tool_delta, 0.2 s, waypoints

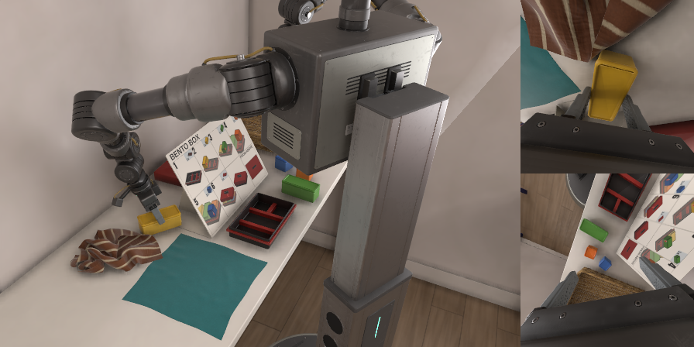R 105 619 1413, 0 100 0, -97 0 -23, 110. L -305 921 1172, 27 95 15, -48 0 88, 56. Base. Camera 977, 1 54 84, 100 -2 0

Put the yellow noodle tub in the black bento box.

R500500500 L497500491500500500494 B500500500
